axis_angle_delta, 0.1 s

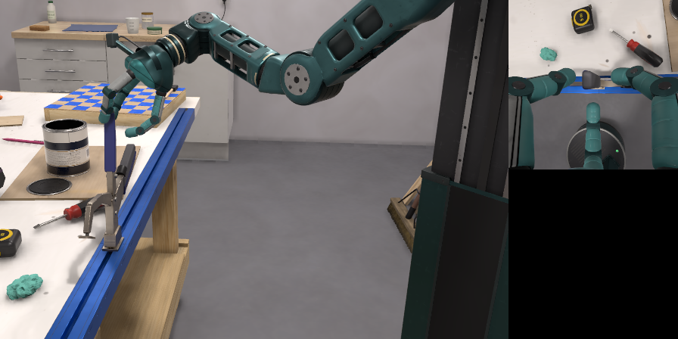R 311 -553 1119, 51 -28 -81, -85 -26 -45, 47, tips 0 -32 152, 28 16 152, -28 16 152. Camera 871 416 1440, -64 -68 -36, -73 68 2

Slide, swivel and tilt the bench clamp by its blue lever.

position: 0.6 -0.3 -1.6; rotation: -0.86 0.13 -0.49 0.1; gripper: 4.1; thumb: 0.0 0.4 0.0; index: -0.3 -0.1 0.0; middle: 0.3 -0.1 0.0
